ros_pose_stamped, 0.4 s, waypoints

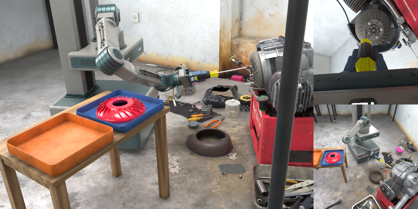R 558 -53 396, 98 12 18, 7 63 -77, 31. Base. Camera 745 -1589 952, -25 87 -42, 97 25 -6
pose: {position: {x: 0.5580, y: -0.0526, z: 0.3958}, orientation: {x: -0.314, y: 0.558, z: -0.294, w: 0.710}}
gripper: {position: 0.0308}
base: {forward: 0.0000, left: 0.0000, turn_left: 0.000}

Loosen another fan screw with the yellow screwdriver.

pose: {position: {x: 0.5583, y: -0.0478, z: 0.3975}, orientation: {x: -0.316, y: 0.553, z: -0.293, w: 0.713}}
gripper: {position: 0.0210}
base: {forward: -0.0001, left: 0.0000, turn_left: 0.000}
